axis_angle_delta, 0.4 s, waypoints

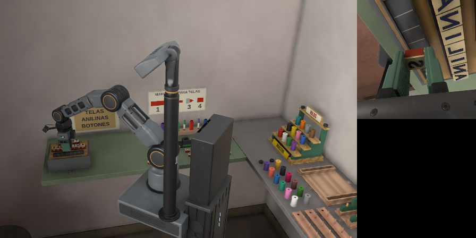R 595 35 122, -1 0 -100, 48 -88 -1, 23. Base. Camera -564 1139 1095, 39 -79 -47, -89 -45 3

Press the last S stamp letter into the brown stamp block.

position: 4.0 3.0 -0.2; rotation: 0.02 -0.05 1.00 11.8; gripper: 0.0
base: 0.0 0.0 0.0
